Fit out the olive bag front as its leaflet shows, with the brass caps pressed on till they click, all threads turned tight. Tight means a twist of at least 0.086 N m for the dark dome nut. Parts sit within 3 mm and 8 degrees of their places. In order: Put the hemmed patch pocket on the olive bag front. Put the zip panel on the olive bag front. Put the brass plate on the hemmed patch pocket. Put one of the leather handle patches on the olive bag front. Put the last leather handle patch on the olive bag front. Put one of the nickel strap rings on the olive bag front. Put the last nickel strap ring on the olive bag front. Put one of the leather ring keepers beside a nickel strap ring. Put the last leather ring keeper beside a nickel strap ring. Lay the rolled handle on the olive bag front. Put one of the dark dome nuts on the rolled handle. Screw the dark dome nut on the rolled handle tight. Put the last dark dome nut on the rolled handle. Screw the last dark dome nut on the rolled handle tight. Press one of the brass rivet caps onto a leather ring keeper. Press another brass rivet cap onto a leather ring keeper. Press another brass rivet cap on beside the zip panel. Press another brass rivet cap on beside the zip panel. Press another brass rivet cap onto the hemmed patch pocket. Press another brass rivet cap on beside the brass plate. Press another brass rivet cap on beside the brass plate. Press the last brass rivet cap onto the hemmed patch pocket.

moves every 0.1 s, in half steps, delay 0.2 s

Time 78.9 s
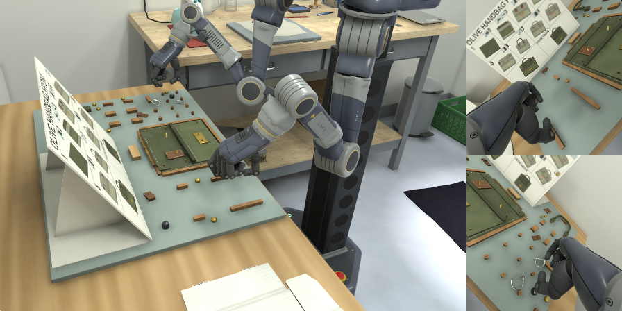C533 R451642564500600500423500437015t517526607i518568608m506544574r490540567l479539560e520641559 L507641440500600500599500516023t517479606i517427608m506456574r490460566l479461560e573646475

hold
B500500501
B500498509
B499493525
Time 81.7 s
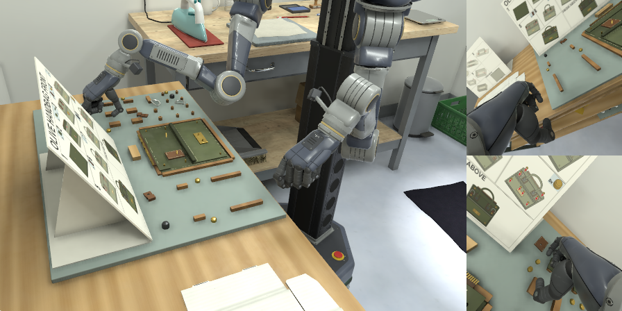C533 R409649516502600500414501450033t516514609i516581611m506544574r490540567l479539560e501629536 L541641435500600500588500548023t517479606i517427608m506456574r490460566l479461560e592645491

R457504483500518504500
R479502492499510503500
hold
hold
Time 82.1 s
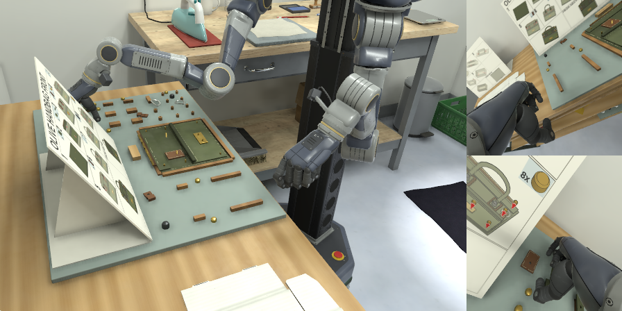C533 R397652510501600500406501465033t516514609i516581611m506544574r490540567l479539560e493622531 L541641435500600500588500548023t517479606i517427608m506456574r490460566l479461560e592646491

hold
R503506497
R503514492499500503500
R503520492
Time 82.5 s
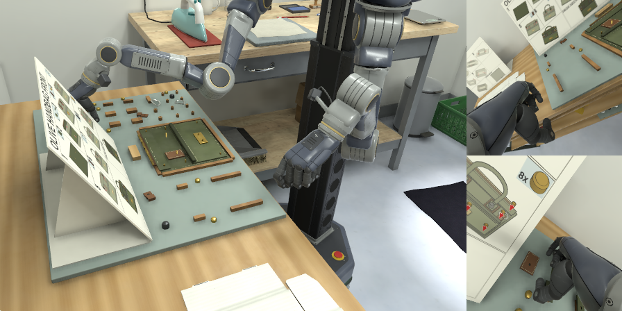C533 R396652509500600500406500466033t516514609i516581611m506544574r490540567l479539560e493622531 L541641435500600500588500548023t517479606i517427608m506456574r490460566l479461560e592646491

R503522492499500503500
R504518494
R504512498
R501506502
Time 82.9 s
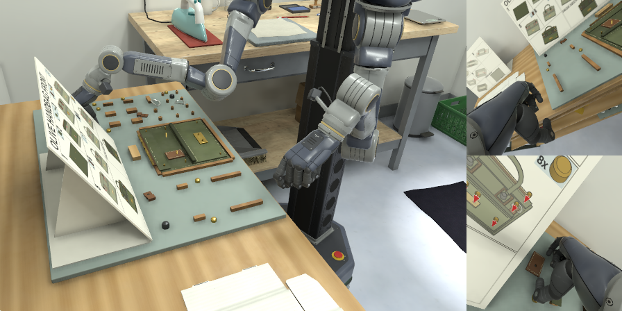C533 R396657507498600499406498466033t516514609i516581611m506544574r490540567l479539560e495624532 L541641435500600500588500548023t517479606i517427608m506456574r490460566l479461560e592646491

hold
hold
Rt500501499i500498499
Rt500506499i500493499m500500499r500501498l500500499
R501502502t500513498i501487497m500500497r500500497l501500497
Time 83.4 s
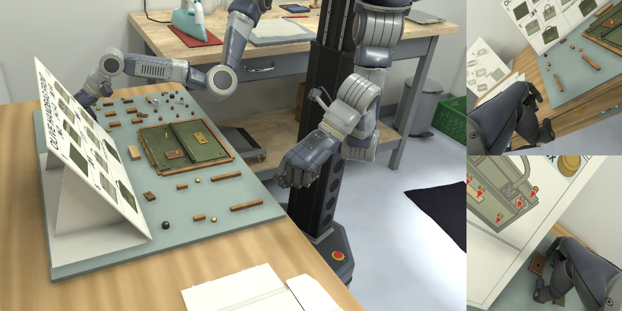C533 R396658507498600499406498466033t516514609i516581611m506544574r490540567l479539560e495624533 L541641435500600500588500548023t517479606i517427608m506456574r490460566l479461560e592646491

Rt501516497i502485496
Rt501511498i501491497m500500497r500500497l501501497
R501504502t501508497i501493496m500500497r500500497l501501497
Rt501503498i501498498m500500497r500500497
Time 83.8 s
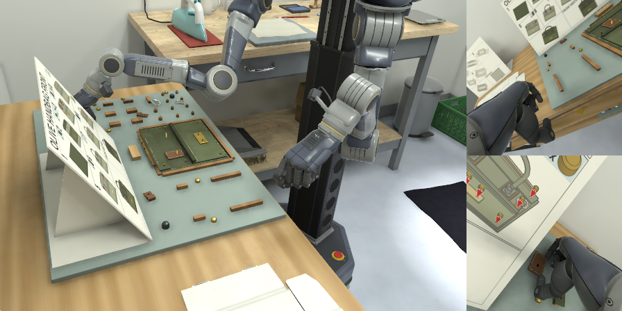C533 R396658507498600499406498466025t516519608i516574609m506544571r490540563l479539557e495624533 L541641435500600500588500548023t517479606i517427608m506456574r490460566l479461560e592646491

R501506502t500500498i500501498m500500497r500500497l500500498
Ri500501499r500501499l500501500
Rm500500501r500501501l500500502
Rm500500503r500501503l500500503
Rt500497501i500502500m500500504r500500503l500499503
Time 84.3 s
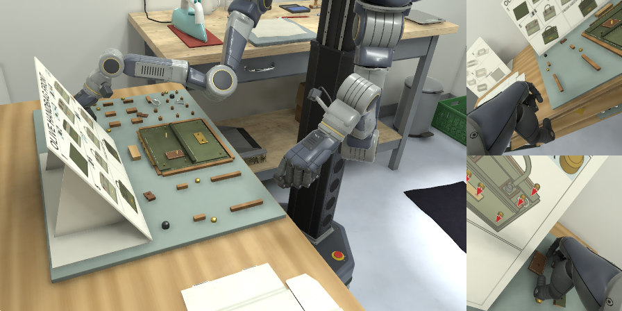C533 R396658507498600499406498466025t516519606i516575607m506544568r490540560l479540554e495624533 L541641435500600500588500548023t517479606i517427608m506456574r490460566l479461560e592646491

Rm500500503r500500503
Rt500501500i500499500m500500502l500500502
Rt501505499i501495499m500500501r499500500l501500500
Rt501508499i501493499m500500497r500500497l500500498
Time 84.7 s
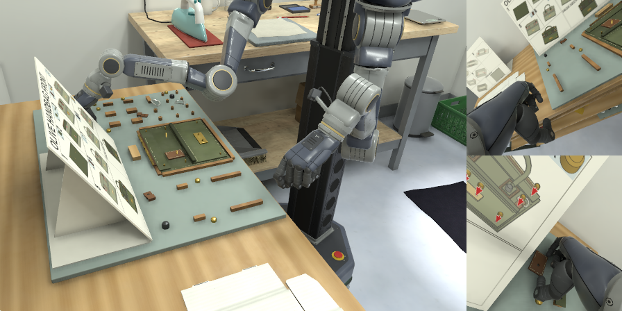C533 R396658507499600499406498466028t516517607i516576607m506544571r490541564l479539557e495624533 L541641435500600500588500548023t517479606i517427608m506456574r490460566l479461560e592646491

Rt500505499i500496499
Rr500500497l500500498
R501500502t500504499m500500497r500501498l500501498
hold
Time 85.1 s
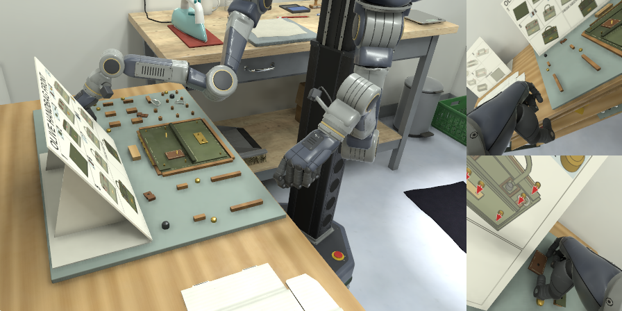C533 R396658507498600499406498466025t516519606i516575607m506544569r490541562l478539556e495624533 L541641435500600500588500548023t517479606i517427608m506456574r490460566l479461560e592646491

Rt501505499i501495499m500500497r500501498l500501498
hold
Rt501507499i501494499m500501498r500501497l500501498
hold
Rt500507499m500501498l500501498
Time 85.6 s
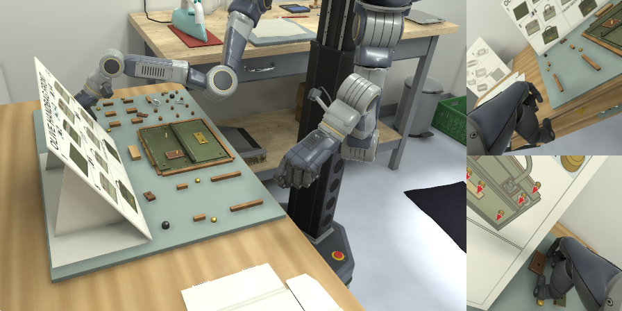C533 R396658507498600499406498466025t516519606i517575607m506544566r490542559l478541554e495624533 L541641435500600500588500548023t517479606i517427608m506456574r490460566l479461560e592646491

Rm500501498r499501498
R504500498
R507500492
R512498488
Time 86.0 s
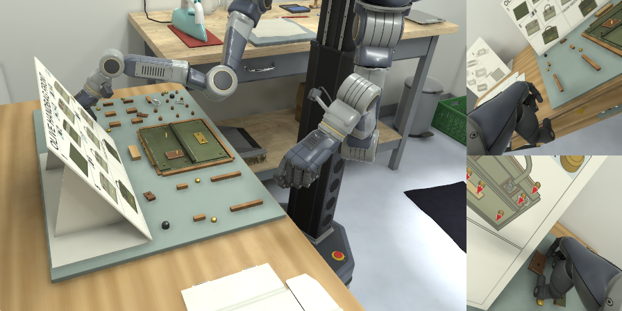C533 R396658507498600499406498466026t516519607i517575607m506545564r490543556l478542551e495624533 L541641435500600500588500548023t517479606i517427608m506456574r490460566l479461560e592646491

R513498485
R508498490
hold
hold
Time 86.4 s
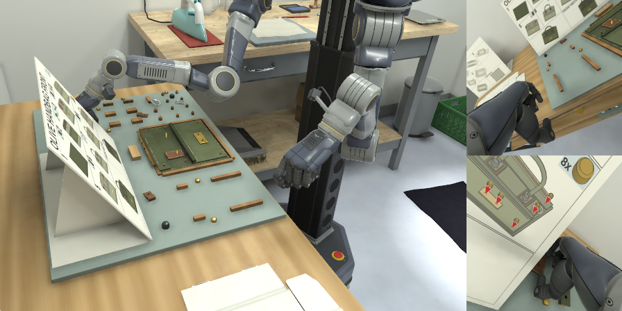C533 R398658504498600499406498466026t516520607i516575608m506545563r490543556l478542551e497625533 L541641435500600500588500548023t517479606i517427608m506456574r490460566l479461560e592646491

Rt501505498
Rt500502499i500497499
Rt500499500i500501500
Rt499498500i500502500
Rt499497501i500504500
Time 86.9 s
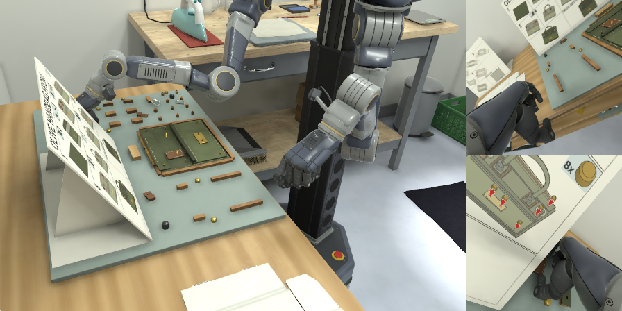C533 R399658504498600499406498466026t516519607i516575608m506545563r490543556l478542551e497625532 L541641435500600500588500548023t517479606i517427608m506456574r490460566l479461560e592646491

hold
Rt500498501m500499505r500498503l501498503
Rr500497503
Rt500499500m500499505
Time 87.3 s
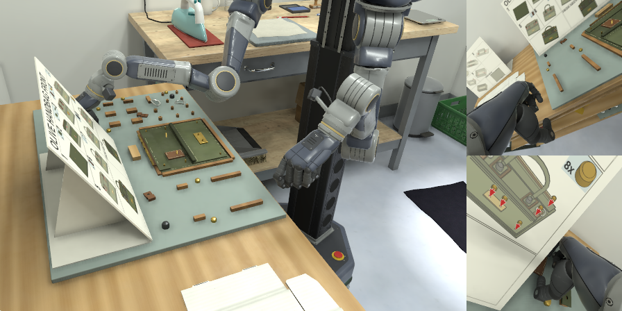C533 R399658504498600499406498466030t515517607i516578607m506545563r490543556l478542551e497625532 L541641435500600500588500548023t517479606i517427608m506456574r490460566l479461560e592646491

Rt500499500r500500502l500500502
hold
hold
R503494501t500496503i499501503r500500501
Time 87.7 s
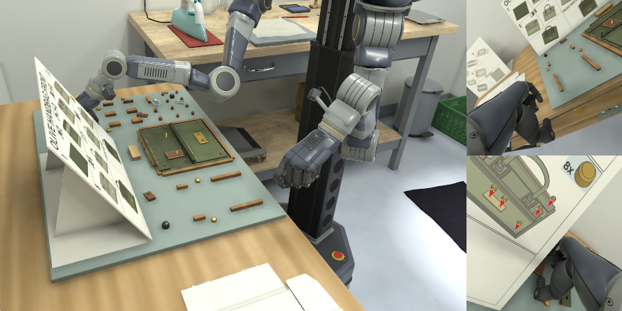C533 R399658504498600499406498466030t515516607i516579607m506544569r490541560l478540555e497625532 L541641435500600500588500548023t517479606i517427608m506456574r490460566l479461560e592646491

R503488501
R503480501500500500500t500498502m500500502r500500502l501500501
R503474501m500500503l501499502
R504476498501500497500m500500504r500499503l501499503
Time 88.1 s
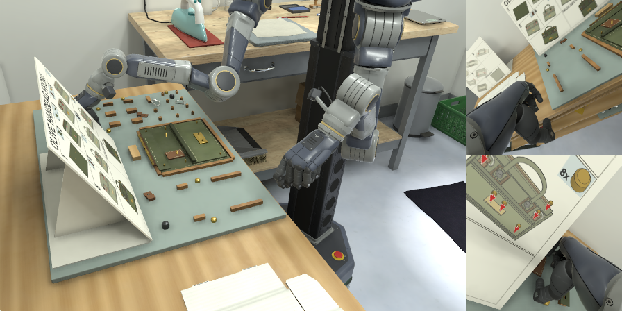C533 R399657504498600499406498466034t515513609i516580610m506544569r490541561l478540555e497624532 L541641435500600500588500548023t517479606i517427608m506456574r490460566l479461560e592646491

R504482498r500499503
R503490501501500497500m500500502r500500502l500500502
Rr500500502
Rl500500501
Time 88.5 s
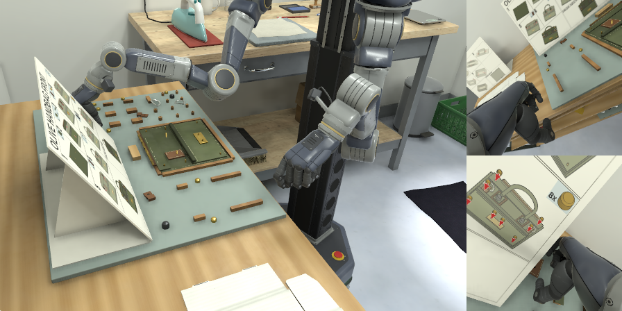C533 R399652503500600500406500466034t515513610i515580610m506544573r490540564l479539558e496623531 L541641435500600500588500548023t517479606i517427608m506456574r490460566l479461560e592646491

Rm500500501
R501498502500498500500t501504497i501496497
R500498500500488500500t500502500i500498500
R500500500500476500500t500508499i501493498m500500498r500500498l501500498
R500500500500458500500t500501500i500500499m500499500r500500501l501500500
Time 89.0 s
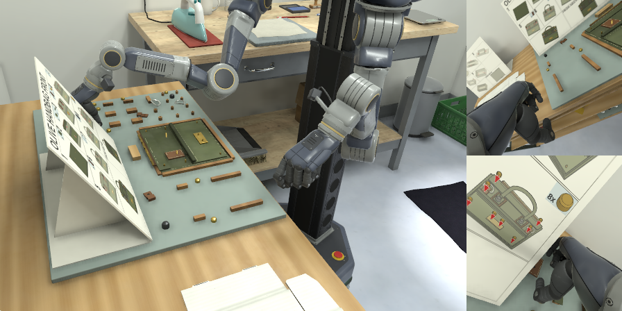C533 R399652503500600500407500464031t516515609i516578609m506544574r490540566l478539559e495622530 L541641435500600500588500548023t517479606i517427608m506456574r490460566l479461560e592646491

R499498498498442501500t500506498i501494497m500500498r500500499l500500499
R498498496498434501500t501499498i500501499m500500501r500500501l500500501
R498498496500430500500t500499498i500501500e448478511
R498498496500428500500
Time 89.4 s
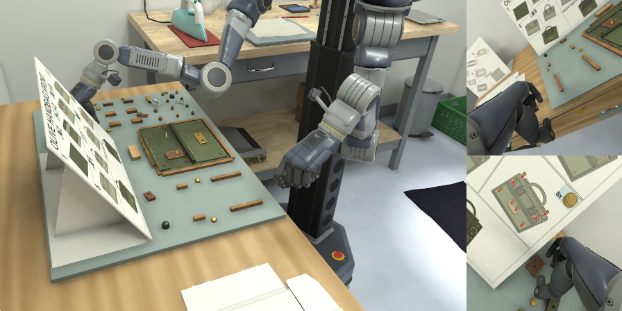C533 R399652502500600500425500434024t516520608i516574607m506544573r490540565l479539559e491622533 L541641435500600500588500548023t517479606i517427608m506456574r490460566l479461560e592646491

R498498496498428501500
R499498498497428499500
R499498498500428500500
R498498496500430500500
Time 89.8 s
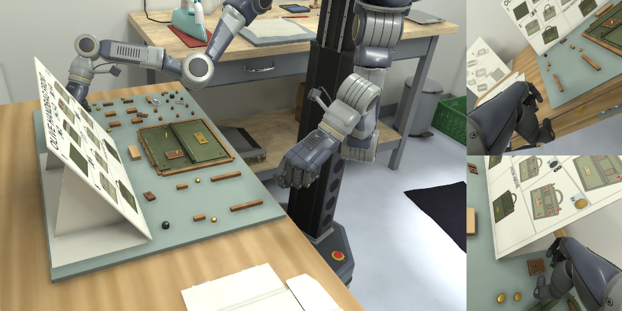C533 R399652501500600500471500404027t516518606i516576608m506544574r490540566l479539559e479617536 L541641435500600500588500548023t517479606i517427608m506456574r490460566l479461560e592646491

R498498496500434500500
R499498498498448501500
R502498499498464501500
R504498500500482500500
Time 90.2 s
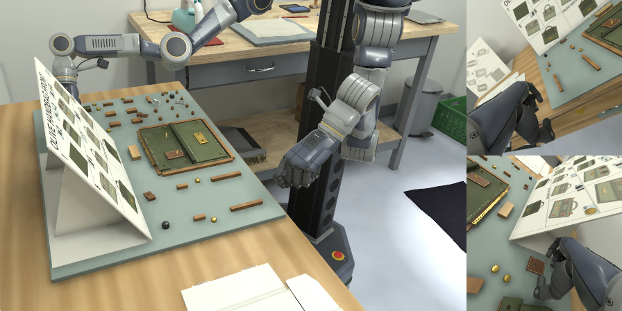C533 R398652500500600501523501403027t516518606i516576608m506544574r490540566l479539559e463605542 L541641435500600500588500548023t517479606i517427608m506456574r490460566l479461560e592646491

hold
R503498501
hold
hold
hold
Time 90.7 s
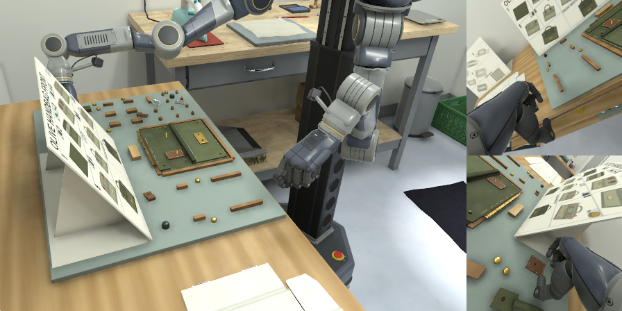C533 R398652500500600500534500406027t516518606i516576608m506544574r490540566l479539559e458598546 L541641435500600500588500548023t517479606i517427608m506456574r490460566l479461560e592646491

hold
R505498502
R507498501
hold
R503498501
hold
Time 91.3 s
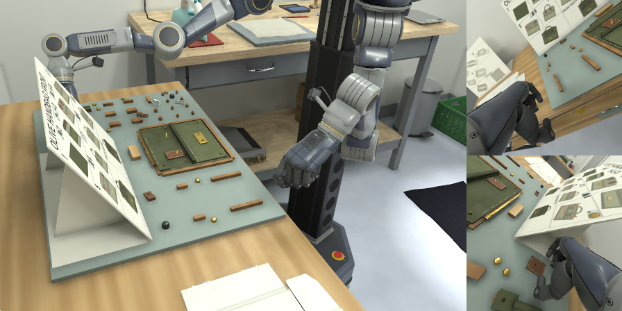C533 R398652500500600500534500406027t516518606i516576608m506544574r490540566l479539559e458599545 L541641435500600500588500548023t517479606i517427608m506456574r490460566l479461560e592646491

hold
R506506504497500499500
R511514504
R511522504497500499500
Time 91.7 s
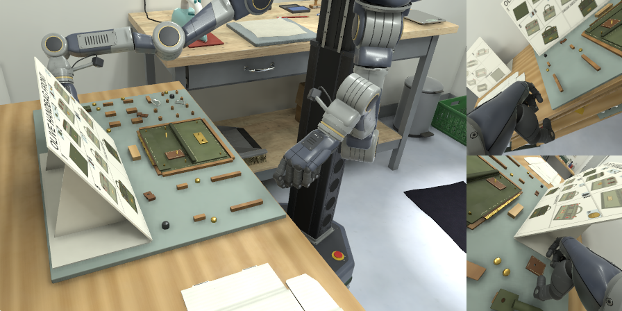C533 R398652500500600500534500406027t516518606i516576608m506544574r490540566l479539559e458599545 L541641435500600500588500548023t517479606i517427608m506456574r490460566l479461560e592646491

R510524502496500500500
R507522501
R504514500
hold
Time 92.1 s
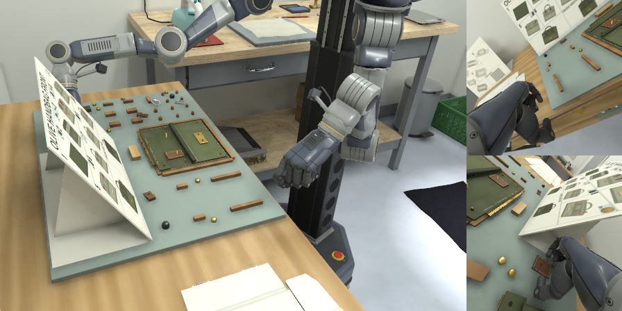C533 R400657500501600497534497406027t516518606i516576608m506544574r490540566l479539559e460602546 L541641435500600500588500548023t517479606i517427608m506456574r490460566l479461560e592646491

R503500503
hold
hold
hold
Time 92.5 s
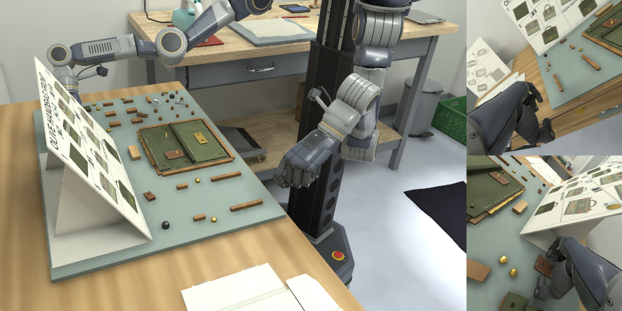C533 R400658500501600497534497406027t516518606i516576608m506544574r490540566l479539559e460603546 L541641435500600500588500548023t517479606i517427608m506456574r490460566l479461560e592646491

Rt501499501
Rt501504500i500495500
R501500502
Rt501505500i501495500
R503500501i501495500
Ri501495500
Rt500501500i500495500
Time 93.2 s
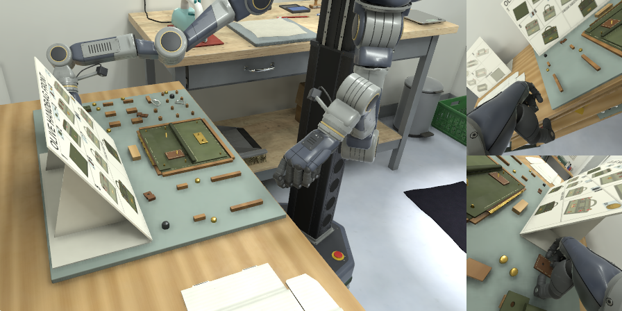C533 R400658500501600497534497406022t516520606i517572608m506544574r490540566l479539559e459603546 L541641436500600500588500548023t517479606i517427608m506456574r490460566l479461560e592646491

Rt500498500i499500500
Rt500502499i500498499m500500499
Rt501504499i501497498m500500497r500501498l500500498
Rr500500497
Ri501496499m500500497l501500497
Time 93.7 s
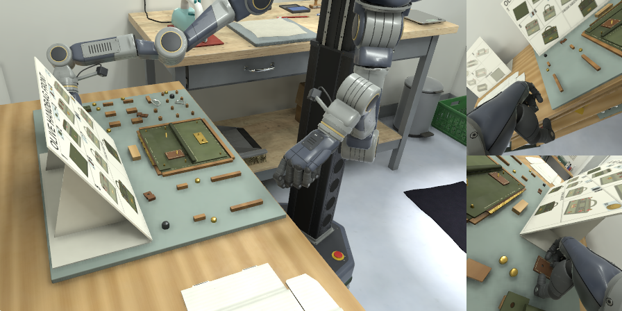C533 R400658500501600497534497406019t516521606i517567608m506544574r490540566l479539559e460603546 L541641435500600500588500548023t517479606i517427608m506456574r490460566l479461560e592646490

Rt500503499i501494498m500500497r500500497
Rt500504499m500500497r500500497l501501498
Ri501493498m500500497l500501498
Rt500505498i501492497m500500497r500501497l500500498
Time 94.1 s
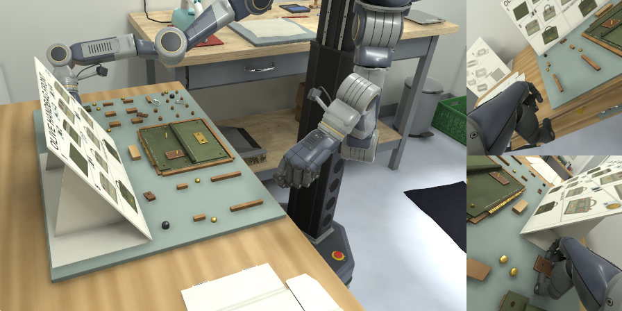C533 R400658500501600497534497406018t517524606i518568608m506544570r490540563l479539556e459603546 L541641436500600500588500548023t517479606i517427608m506456574r490460566l479461560e592646490

R503498501i501491497m500500497l500500498
R502494504
R501486506500502500500t500506498m500500497r500501498l500501498
R500476509
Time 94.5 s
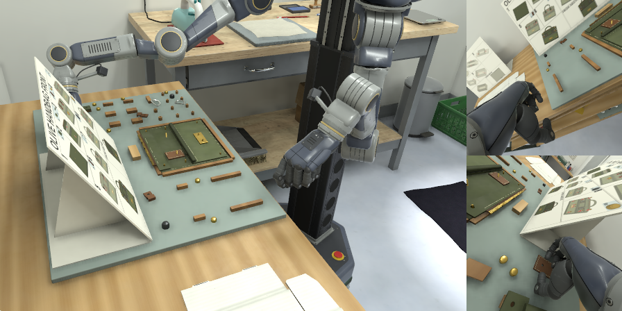C533 R400658500501600497534497406017t517524607i517568608m506544566r490541559l479540554e459603546 L541641436500600500588500548023t517479606i517427608m506456574r490460566l479461560e592646490

R500474509500510500500
R502480508500526500500m500501499r500501498l500501499e527522477
R504490505500544500500
R506496504502558499500
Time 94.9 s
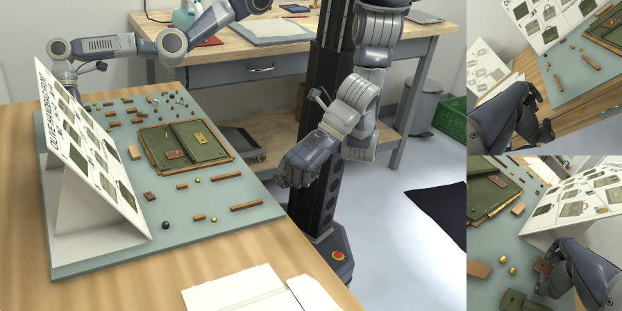C533 R399654502500600497530497405017t517524607i517568608m506544563r490542558l478541552e461604545 L541641435500600500588500548023t517479606i517427608m506456574r490460566l479461560e592646490

R507498501502566499500
R507500501502570499500
R507500501502572499500
R507500501502572499500e566530476
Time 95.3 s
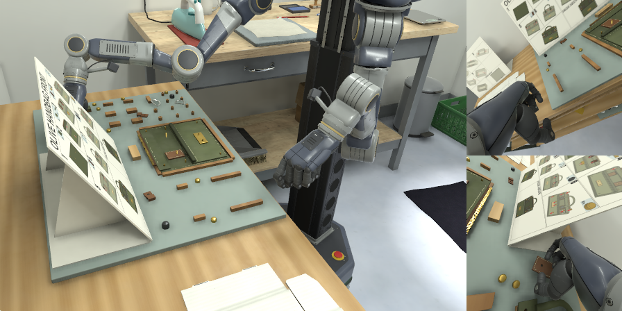C533 R400653502500600498489498401018t517524607i517568608m506545563r490542556l478541551e474614538 L541641435500600500588500548023t517479606i517427608m506456574r490460566l479461560e592646491

R507500501502570499500
R506500499502570499500
R506502499502566499500
R504506500500558500500
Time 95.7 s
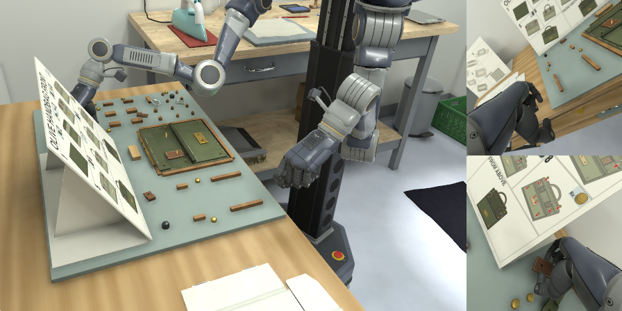C533 R401653503500600499438499421018t517524607i517568608m506545563r490542556l478541551e488622534 L541641435500600500588500548023t517479606i517427608m506456574r490460566l479461560e592646490

R503508501500544500500
R503510501502524499500
R503508501502510499500
hold
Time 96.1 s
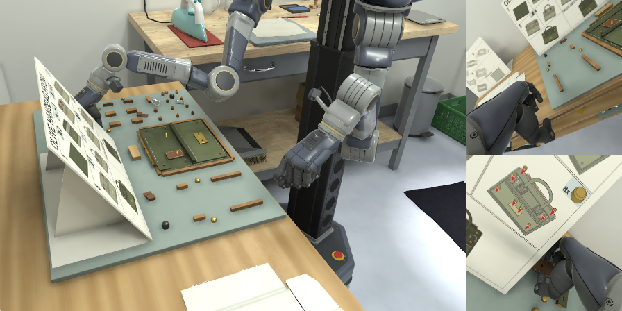C533 R402655502500600499411500455018t517524607i517568608m506545563r490542556l478541551e497624532 L541641435500600500588500548023t517479606i517427608m506456574r490460566l479461560e592646490

hold
hold
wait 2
R498498501
hold
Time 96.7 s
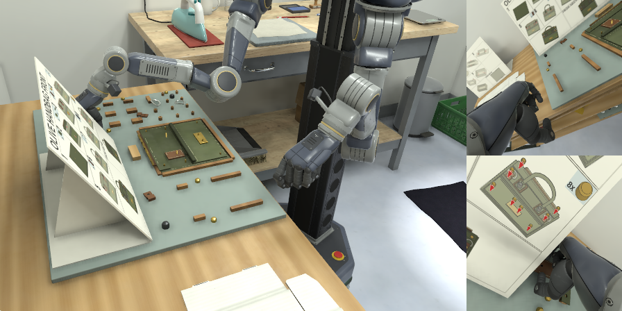C533 R402656502500600500409500459018t517524607i517568608m506545563r490542556l478541551e497625532 L541641435500600500588500548023t517479606i517427608m506456574r490460566l479461560e592646490

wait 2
R502500504500502500500
R502502504498506501500
R499504503498510501500t499507497e506496495
R499506503500510500500
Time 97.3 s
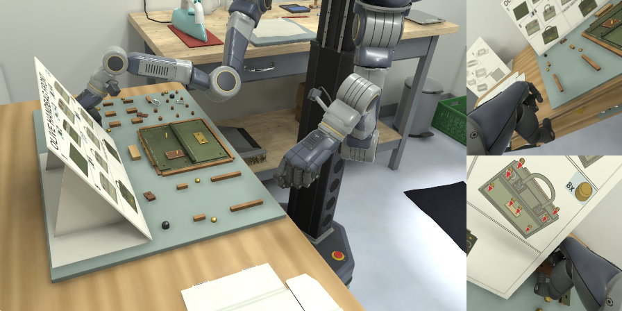C533 R402656502500600500409500459018t517524607i517568608m506545563r490542556l478541551e497624532 L541641435500600500588500548023t517479606i517427608m506456574r490460566l479461560e592646490

R499506503501508502500
R499508503501506502500
R501508502
hold
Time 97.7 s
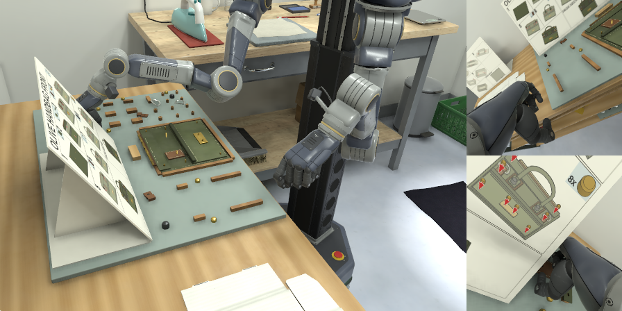C533 R401657503500600500406499466018t516524607i517568608m506545563r490542556l478541551e498624531 L541641435500600500588500548023t517479606i517427608m506456574r490460566l479461560e592646491

R501504502
R501504502
hold
hold
R501500502
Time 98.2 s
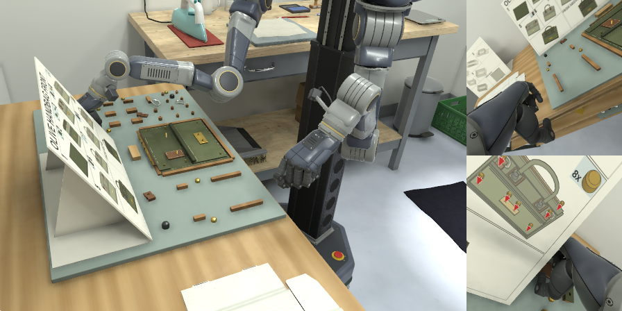C533 R401658503499600500406499467018t516524607i517568608m506545563r490542556l478541551e499625532 L541641435500600500588500548023t517479606i517427608m506456574r490460566l479461560e592646491

hold
hold
hold
R501498502
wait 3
Rt500505498i501494498
Rt500501499i500498499
Rt500499500i500501500
